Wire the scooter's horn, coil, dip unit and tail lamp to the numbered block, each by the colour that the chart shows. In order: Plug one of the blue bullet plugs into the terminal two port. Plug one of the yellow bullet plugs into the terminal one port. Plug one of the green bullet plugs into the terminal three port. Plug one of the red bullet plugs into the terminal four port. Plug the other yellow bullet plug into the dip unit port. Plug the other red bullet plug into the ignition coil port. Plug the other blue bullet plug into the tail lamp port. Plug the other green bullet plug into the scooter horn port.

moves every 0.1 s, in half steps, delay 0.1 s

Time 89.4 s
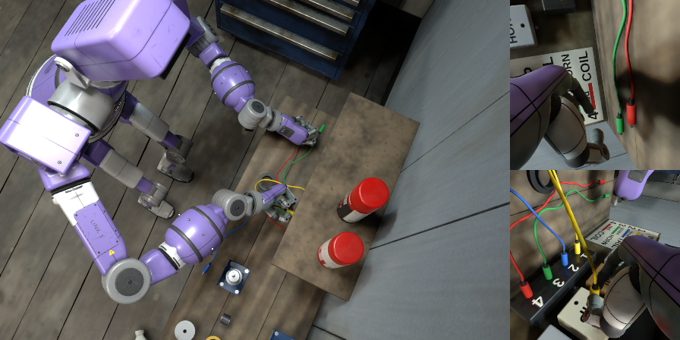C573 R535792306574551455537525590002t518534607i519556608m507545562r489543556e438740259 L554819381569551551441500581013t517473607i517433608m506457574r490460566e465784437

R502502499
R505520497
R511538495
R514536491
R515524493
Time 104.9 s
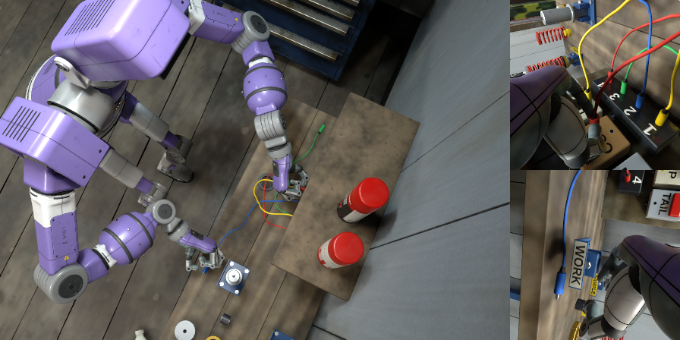C573 R475819267509552415600500510021t516522606i517572608m507544575r490540566e396760260 L544793322581551472546474585002t517466606i518443608m506455562r490457555e502763427

L512534492
L512524492501500502500
L509514496
L507504497
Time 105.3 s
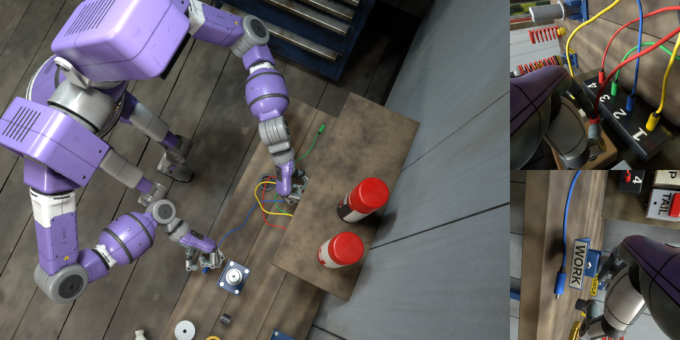C573 R475819267508552415600500510021t516522606i517572608m507544575r490540566e396760260 L547799320581552472546474585002t517466606i518443608m506455563r490457555e502764424

L515500493
L522498490
L516498491
Li502511494r500500501
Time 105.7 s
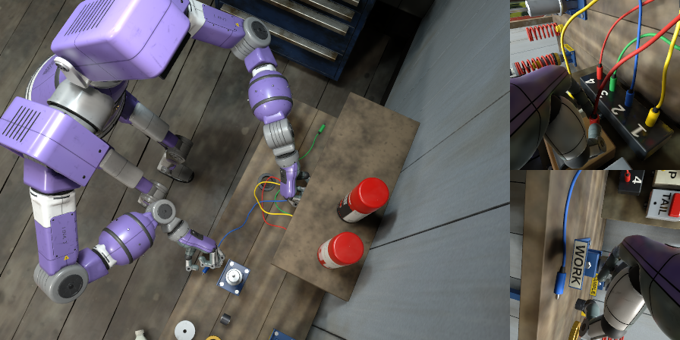C573 R475819267508552415600500510021t516522606i517572608m507544575r490540566e396760260 L550800319581552472546474585002t518465606i518443608m506455563r490456555e503763422

Lt501486492i503513492
L506500499t501484490i503515490
Lt502480488i504518488
L508500498t502478486i504520486
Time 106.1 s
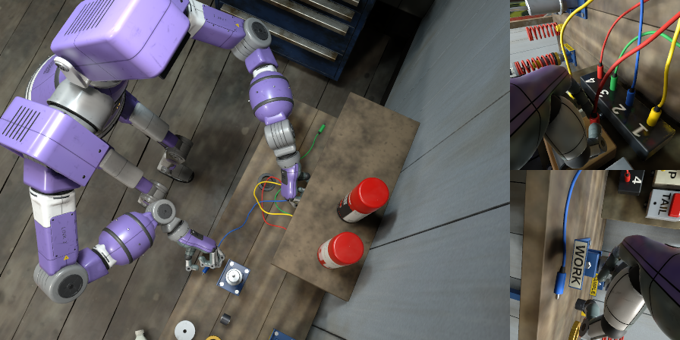C573 R474819267509552415600500510021t516522606i517572608m507544575r490540566e396760260 L550800319581552472546474585002t518465606i519443608m506455563r490456556e503763422

L510500498i504521485
L512500497
R502502499 L511500495
L512500497
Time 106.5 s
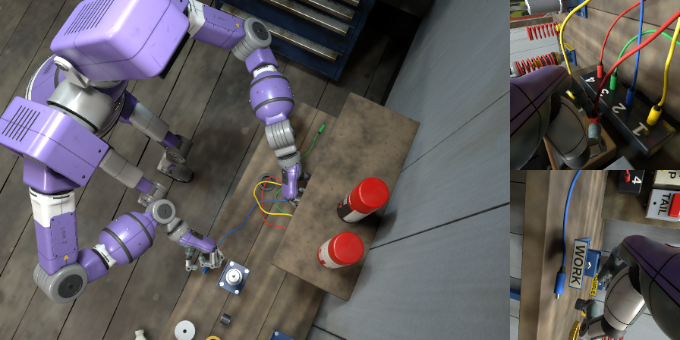C573 R474819267509552415600500510021t516522606i517572608m507544575r490540566e396760260 L550800319581552472546474585002t518465606i519443608m506455563r490456556e504762422

L514500496498500501500
L514500496487500506500
L514498498476500511500
L514498498471500513500
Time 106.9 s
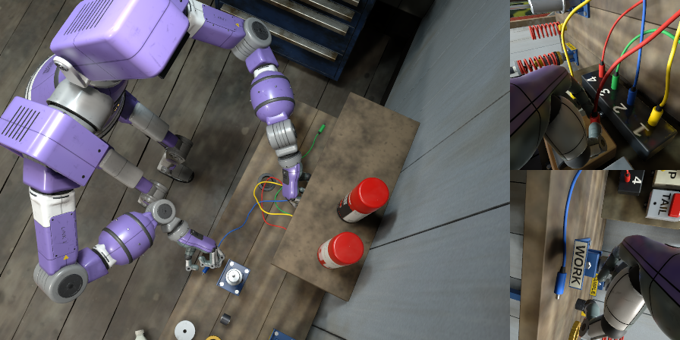C573 R474819267509552415600500510021t516522606i517572608m507544575r490540566e396760260 L551800318579553469547481586002t518465605i519443608m506455563r490456556e503762424

L514500498475498512500
L510502498496498502500
L509500496516500491500
L511500495526500486500
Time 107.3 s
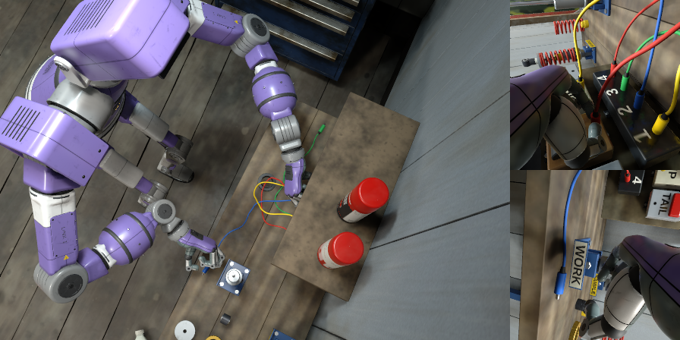C573 R474819267509552415600500510021t516522606i517572608m507544575r490540566e396760260 L551800318577553464547491588001t518465606i519443608m506455563r490457556e503763424

L508500494529500487500
L508500494529500487500
L509500496529500487500
L509502496531498486500
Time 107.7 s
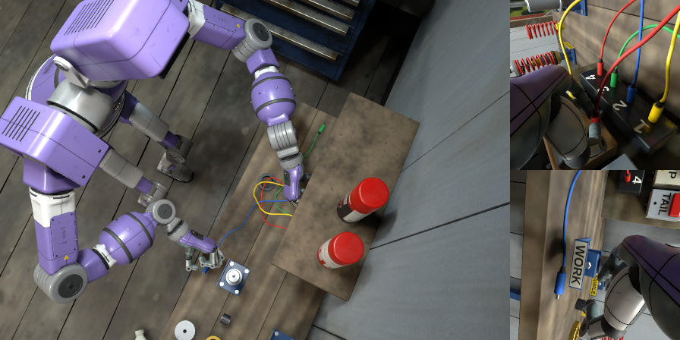C573 R474819267509552415600500510021t516522606i517572608m507544575r490540566e396760260 L552800318582552475546468583002t519465606i519443608m506455563r490457556e505761419

L511502495527498487500
L512500497505500497500
L513500499484500508500
L513498499473500513500
